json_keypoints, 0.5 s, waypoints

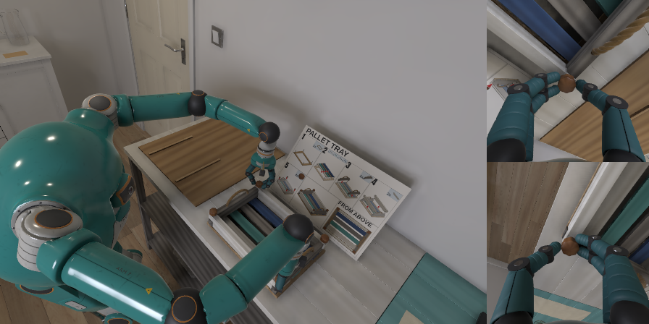R 598 -256 904, 0 -1 -100, 42 91 -1, 22, tips 0 -19 145, 12 20 147, -12 22 147. L 607 129 904, 0 0 -100, -95 30 1, 23, tips 0 20 146, 12 -20 147, -12 -20 147. Base. Camera 363 -626 1683, 17 74 -66, 99 -13 10
{"right": {"points": [598.2, -254.0, 1024.3, 588.7, -274.8, 904.6, 606.7, -236.3, 904.0], "thumb": [0.0, -18.9, 145.2], "index": [11.5, 19.6, 147.1], "middle": [-11.5, 21.7, 147.1]}, "left": {"points": [607.5, 128.6, 1024.1, 586.7, 135.5, 904.2, 627.2, 122.6, 904.0], "thumb": [0.0, 20.0, 145.9], "index": [11.5, -19.8, 147.1], "middle": [-11.5, -19.5, 146.7]}, "base": [0.0, 0.0, 0.000]}

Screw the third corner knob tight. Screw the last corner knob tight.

{"right": {"points": [599.7, -253.8, 1024.3, 615.7, -277.4, 904.7, 584.1, -233.4, 904.0], "thumb": [0.0, -25.9, 145.2], "index": [11.5, 25.1, 147.0], "middle": [-11.5, 25.7, 147.0]}, "left": {"points": [608.2, 125.1, 1024.7, 587.1, 108.4, 904.7, 627.7, 144.2, 904.7], "thumb": [0.0, 25.8, 145.9], "index": [11.5, -25.8, 147.1], "middle": [-11.5, -25.5, 146.7]}, "base": [0.1, 0.0, 0.000]}
